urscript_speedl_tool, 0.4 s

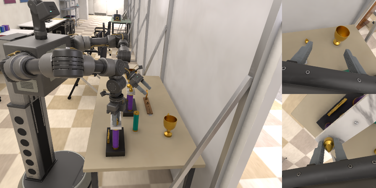R -87 577 822, 0 100 0, 34 0 94, 25. L 79 542 1141, 77 57 -29, -35 0 -94, 80. Base. Camera 786, 3 45 89, 100 -7 0

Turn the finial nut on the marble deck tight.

speedl(in_tool([-0.002, 0.003, 0.000, 0.00, 0.00, 1.96]), a=5) # right
rq_move(254) # right
speedl(in_tool([0.000, 0.000, 0.000, 0.00, 0.00, 0.00]), a=5) # left
rq_move(70) # left
set_base([0.000, 0.000, 0.000])
